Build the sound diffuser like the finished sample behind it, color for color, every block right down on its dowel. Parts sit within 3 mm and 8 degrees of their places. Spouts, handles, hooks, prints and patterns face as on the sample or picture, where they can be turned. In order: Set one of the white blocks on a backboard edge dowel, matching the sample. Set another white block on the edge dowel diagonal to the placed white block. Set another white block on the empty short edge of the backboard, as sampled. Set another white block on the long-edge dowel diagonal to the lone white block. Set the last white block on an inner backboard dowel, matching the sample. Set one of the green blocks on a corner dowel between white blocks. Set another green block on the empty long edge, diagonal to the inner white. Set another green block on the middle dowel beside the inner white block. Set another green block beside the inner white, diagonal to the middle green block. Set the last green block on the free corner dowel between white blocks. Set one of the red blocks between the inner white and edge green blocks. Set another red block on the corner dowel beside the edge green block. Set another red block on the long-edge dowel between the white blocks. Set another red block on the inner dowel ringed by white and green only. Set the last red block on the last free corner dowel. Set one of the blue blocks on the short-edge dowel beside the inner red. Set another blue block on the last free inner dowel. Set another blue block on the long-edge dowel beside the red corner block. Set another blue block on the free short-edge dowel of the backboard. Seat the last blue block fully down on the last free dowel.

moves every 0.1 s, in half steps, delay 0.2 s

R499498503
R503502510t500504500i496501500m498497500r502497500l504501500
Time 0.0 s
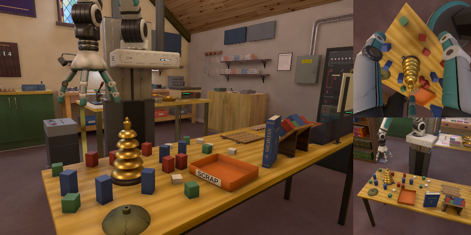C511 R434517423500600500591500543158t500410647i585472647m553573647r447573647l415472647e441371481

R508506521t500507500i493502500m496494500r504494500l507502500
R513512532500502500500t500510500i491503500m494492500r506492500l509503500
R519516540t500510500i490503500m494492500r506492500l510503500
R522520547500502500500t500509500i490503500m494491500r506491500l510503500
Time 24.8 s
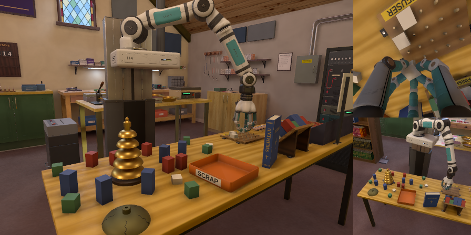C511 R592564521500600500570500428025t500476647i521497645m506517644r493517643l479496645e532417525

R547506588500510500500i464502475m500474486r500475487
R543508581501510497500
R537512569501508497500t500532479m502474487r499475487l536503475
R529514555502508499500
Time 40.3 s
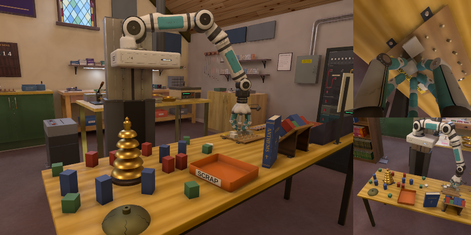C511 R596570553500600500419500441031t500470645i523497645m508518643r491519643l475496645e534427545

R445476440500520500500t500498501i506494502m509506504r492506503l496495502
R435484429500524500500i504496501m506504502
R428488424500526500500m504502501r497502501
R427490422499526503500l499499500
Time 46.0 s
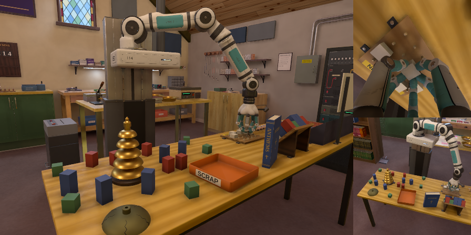C511 R600570535500600500420500440024t500475647i520496645m507516644r492516643l479496645e535428535

R496500497503498496500
R495502498505498496500t500534478i465502475m503476488l536501475
R495506498
R496512500i465501475m504477489r497479491
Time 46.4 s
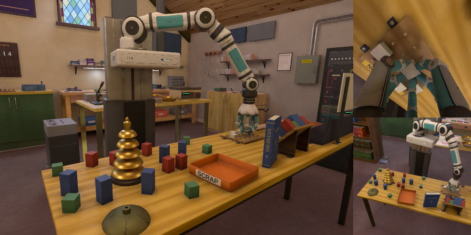C511 R600570535501600501420502440025t500474647i520495645m509515644r490515644l479495645e535428534

R498516501
R498516501
R498518501t500534477i465500476m504477490r496480491l536499475
R496528502
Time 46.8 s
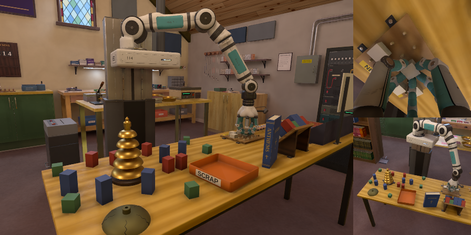C511 R600573535502600502420503440025t500474647i520495645m509515644r490515644l479495645e535430534

R496534502
R496534502t500530482i468509477m484475478r516476479l533509476
hold
hold
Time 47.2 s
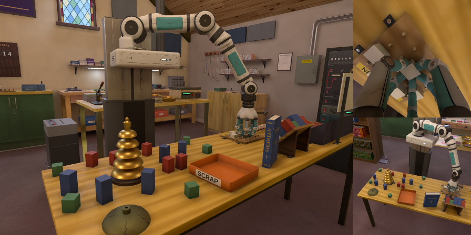C511 R600575535503600502420503440026t500475647i520495645m509516644r489516644l479495645e536432534

R493524499
hold
R493520499t500515493i483503491m493485491r507486492l518503491
R494512501t500501500i499500500m500500501r501500500l501500500
R496508500t500499500i500500501r500501500l500500501
R496504500i500499500m500501500l500499500
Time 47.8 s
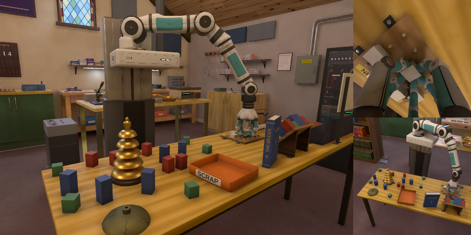C511 R601576535503600502420504440025t500476646i520498644m506518643r493518643l479498644e536433534

R496500500t500499499i501499500m501500499r499500499l500499500
R496498502m501500499l499499500
R498496501t500497500i503499500m502502499r498502500l497499500
Rt500497500i503499500l496498500
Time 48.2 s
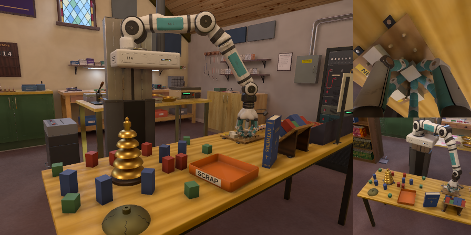C511 R600575535502600502420503440030t500474646i522498644m507520644r492520644l477498645e536433534

R498484501t500497500i503499500
R498464501t500497500i503499500
R486452493t500499500i502498501m503501501r498500501l498499501
R461454479i502497501m506502502r496501501l499497501
R436462464500502500500t500498500i504495502m508504502r493503502l497496501
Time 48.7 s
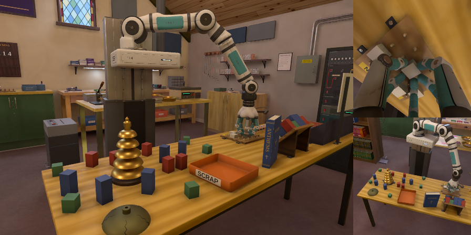C511 R601572535502600502420503440035t500471646i525497644m508522643r490522644l474496645e535429534

R419470452498504501500t500498501m507503502r494504502l497496501
R410478446i503497502r495503502l497497501
R405484446499502503500i502498501m503501501
R405488446499502503500
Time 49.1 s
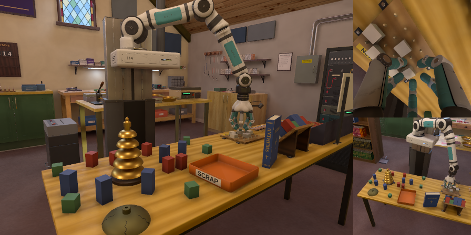C511 R588564528502600502419503441043t500469646i528492645m515524645r485524645l472492646e532415530

R405488446
R405490446499502503500
R405492446
R405492446498502501500
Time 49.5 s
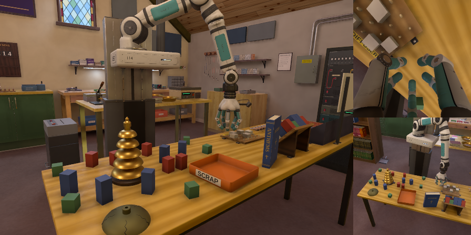C511 R568561516502600501419502442046t500468647i530490647m518525646r482525647l470491646e527404521

R403492445498504501500
R404492444
R405492446499502503500
R405494446
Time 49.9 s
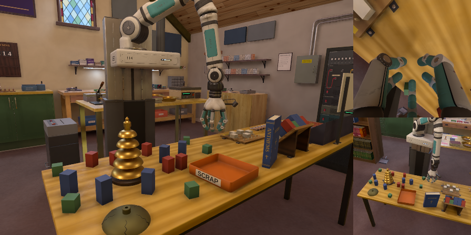C511 R547559503501600501417501444046t500468647i530490647m518525646r482525647l470491646e521398511

R403494446498502501500
R403494446
R405494446500502500500
R405494446500502500500
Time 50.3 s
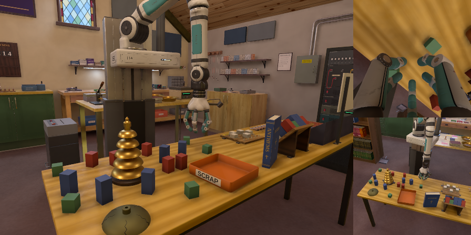C511 R526558491500600500417500445046t500468647i530490647m518525646r482525647l470491646e513394498

R406494443500502500500
R406494443500502500500
R407494445
R407494445498502501500
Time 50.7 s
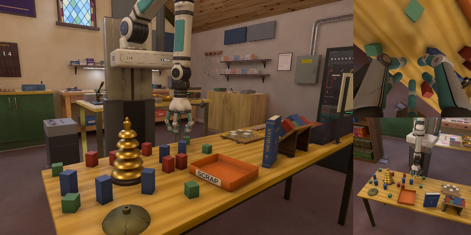C511 R505557479501600500416501446046t500468647i530490647m518525646r482525647l470491646e500393483

R405496446498504501500
R405496446
R405496446500502500500
R407496445
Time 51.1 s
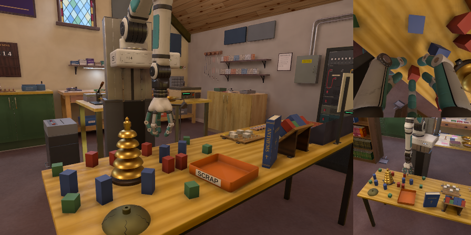C511 R484556467501600500415500448046t500468647i530490647m518525646r482525647l470491646e482392470

R406498443500502500500
R406498443
R406496443500502500500
R407494440500504500500
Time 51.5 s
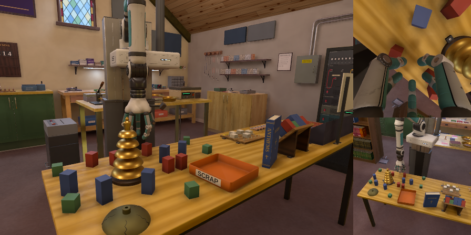C511 R463556455500600500414500449046t500468647i530490647m518525646r482525647l470491646e461392462

R407496440
R406498443500502500500
R405502446
R405504446498502501500
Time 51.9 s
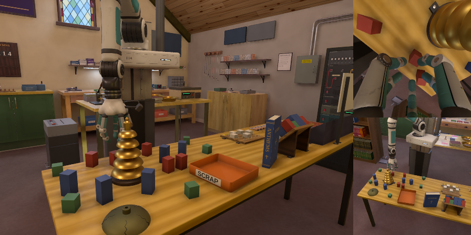C511 R442556442500600500413500451046t500468647i530490647m518525646r482525647l470491646e443393460

R405506446
R408510447
R414518450500502500500
R424524457
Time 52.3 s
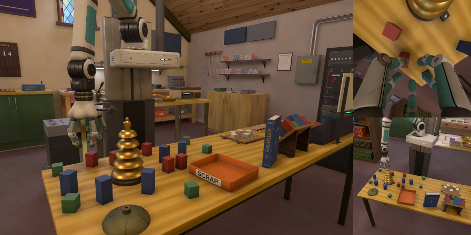C511 R421557430500600500412500452046t500468647i530490647m518525646r482525647l470491646e428397460

R439530465499502503500
R460532477499502503500
R480528490
R492518497
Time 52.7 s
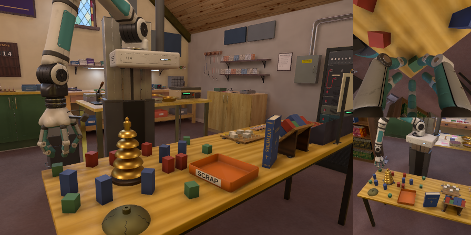C511 R404562420500600500412501453046t500468647i530490647m518525646r482525647l470491646e418406458

R498508501
R501500502
hold
hold
